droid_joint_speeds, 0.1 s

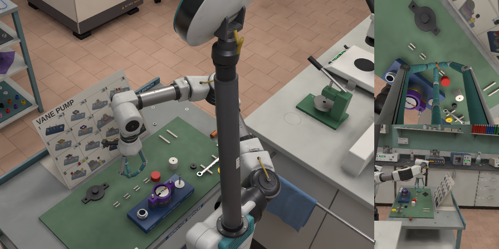R joints 119 31 -94 101 -75 92 -35, 507 -29 84, 2 1 -100, 26 -97 0, 5, tips 0 -8 199, 9 6 200, -7 2 198. Torso joints 210. Camera -281 596 1375, 45 -53 -72, -73 -68 5

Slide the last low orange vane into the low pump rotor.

[0.30, 0.13, 0.18, 0.56, 0.28, 0.02, 0.05, 1.00, 0.000, 0.000, 0.000, 0.000, 0.000, 0.000, -0.001, 0.013, 0.006, -0.009]
